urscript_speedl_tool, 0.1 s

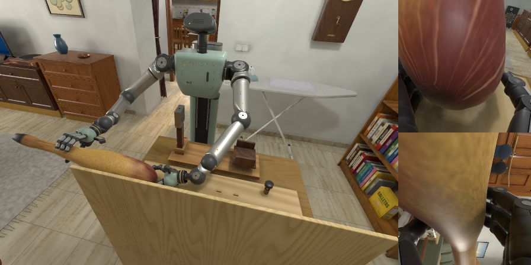R -538 533 568, -29 0 -96, 14 -99 -4, 54, tips 0 -46 144, 23 26 146, 0 26 146, -23 25 146. L -210 683 562, -97 22 9, 7 -12 99, 109, tips 0 61 146, 23 -74 146, 0 -65 147, -23 -55 147. Base. Camera 746, 2 59 81, 100 -4 0

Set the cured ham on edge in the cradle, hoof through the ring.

speedl(in_tool([0.000, 0.000, 0.000, -0.05, 0.04, 0.01]), a=5) # right
rq_move(175) # right
set_thumb([0.000, 0.000, 0.000]) # right
set_index([0.000, 0.000, 0.000]) # right
set_middle([0.000, 0.000, 0.000]) # right
set_ring([0.000, 0.000, 0.000]) # right
speedl(in_tool([-0.026, 0.004, 0.007, 0.06, -0.01, 0.12]), a=5) # left
rq_move(23) # left
set_thumb([0.000, 0.000, 0.000]) # left
set_index([0.000, 0.009, 0.006]) # left
set_middle([0.000, 0.000, 0.000]) # left
set_ring([0.000, 0.000, 0.000]) # left
set_base([0.000, 0.000, 0.00])
